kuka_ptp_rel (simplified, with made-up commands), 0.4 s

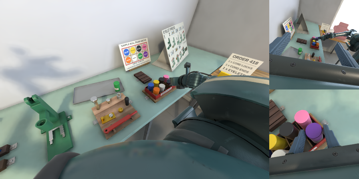R joints 91 119 -116 130 21 -43 -106, 336 -540 68, 67 -39 -63, -50 -87 0, 44. L joints 69 36 -22 81 -51 82 -38, 501 149 430, -2 -100 -7, -100 2 7, 110. Torso joints 394. Base. Head -36 45. Camera 95 -48 468, 57 -42 -70, -59 -81 0

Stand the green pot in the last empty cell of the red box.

R: PTP_REL {A1 -1.86, A2 -1.76, A3 10.18, A4 3.28, A5 12.67, A6 -6.66, A7 -6.85}
R: GRIP(47.4)
L: PTP_REL {A1 -0.04, A2 -0.04, A3 -0.03, A4 -0.06, A5 -0.03, A6 0.01, A7 -0.07}
